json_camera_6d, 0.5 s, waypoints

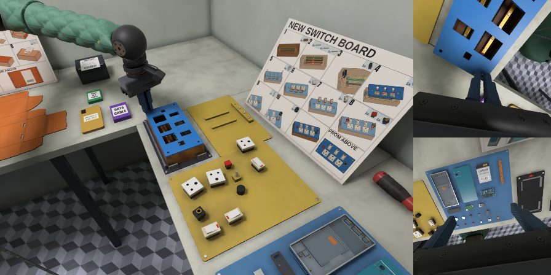R 265 152 192, 5 74 67, 42 59 -69, 110. L -191 -96 757, 6 74 67, -70 51 -50, 8. Base. Camera 489, -6 -74 -67
{"right": {"position": [0.265, 0.152, 0.192], "rotation": [0.904, -0.320, 0.282, 0.423, 0.591, -0.687], "gripper": 0.110}, "left": {"position": [-0.191, -0.096, 0.757], "rotation": [0.708, 0.445, -0.549, -0.704, 0.506, -0.498], "gripper": 0.008}, "base": [0.000, 0.000, 0.000]}

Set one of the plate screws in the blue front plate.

{"right": {"position": [0.264, 0.152, 0.191], "rotation": [0.904, -0.321, 0.281, 0.423, 0.592, -0.686], "gripper": 0.110}, "left": {"position": [-0.191, -0.096, 0.758], "rotation": [0.186, 0.651, -0.736, -0.981, 0.165, -0.101], "gripper": 0.000}, "base": [0.000, 0.000, 0.000]}
